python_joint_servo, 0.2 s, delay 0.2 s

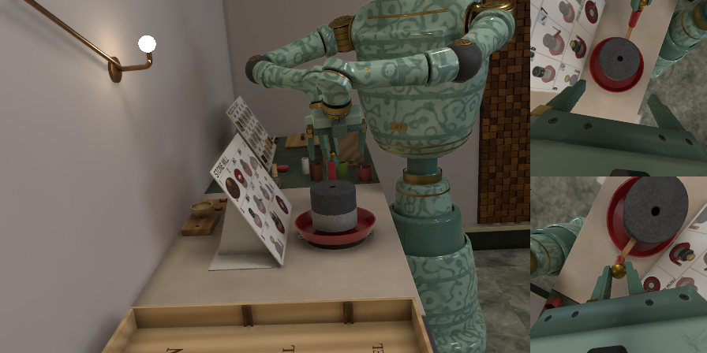R joints 78 39 -92 122 98 -91 27, 364 -99 210, 1 17 -99, 99 -11 -1, 24. L joints 83 12 -79 57 136 -112 -55, 527 42 271, -30 -29 -91, -70 71 0, 110. Torso joints 365. Base. Camera 1510 770 603, -67 -68 -30, -68 72 -10
right.servo_j([1.355, 0.682, -1.606, 2.127, 1.717, -1.592, 0.475])
right.gripper.move(0.024)
left.servo_j([1.454, 0.210, -1.370, 0.991, 2.372, -1.953, -0.959])
left.gripper.move(0.110)
torso.move(0.365)
base.move(0.000, 0.000, 0.000)

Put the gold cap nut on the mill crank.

right.servo_j([1.357, 0.693, -1.607, 2.137, 1.718, -1.594, 0.476])
right.gripper.move(0.018)
left.servo_j([1.455, 0.211, -1.370, 0.992, 2.373, -1.953, -0.958])
